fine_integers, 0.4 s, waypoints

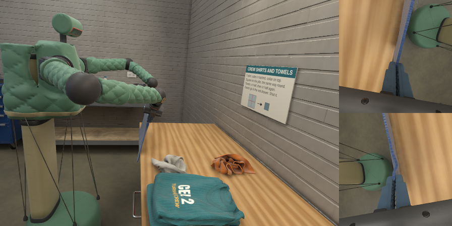R 619 -217 1018, -19 50 -84, 98 0 -22, 4. L 615 198 1004, -21 -9 -97, -98 0 21, 2. Base. Camera 542 -1461 1387, 16 96 -24, 99 -14 7
61869,-21723,101777,-18957,-17868,-2931,429,61500,19792,100423,20841,-20570,-1276,244,0,0,0

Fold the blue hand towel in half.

67825,-21766,99341,-18761,-17234,-1969,596,67275,19826,97950,20235,-20034,-2338,0,1,0,1
